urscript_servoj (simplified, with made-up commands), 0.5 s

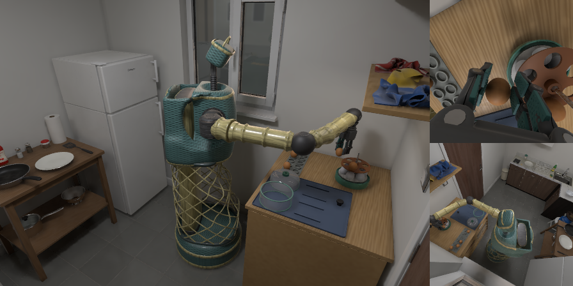R joints 93 25 92 77 94 94 22, 873 -48 168, -3 1 -100, 51 -86 -3, 43. Torso joints 661. Base. Camera 319 -1563 956, -15 87 -47, 99 17 0
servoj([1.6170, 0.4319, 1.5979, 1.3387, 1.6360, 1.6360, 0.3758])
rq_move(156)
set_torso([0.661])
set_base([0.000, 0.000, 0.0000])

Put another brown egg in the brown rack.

servoj([1.6567, 0.2837, 1.6082, 0.9293, 1.6260, 1.7033, -0.2303])
rq_move(162)
set_base([0.000, 0.000, -0.0004])
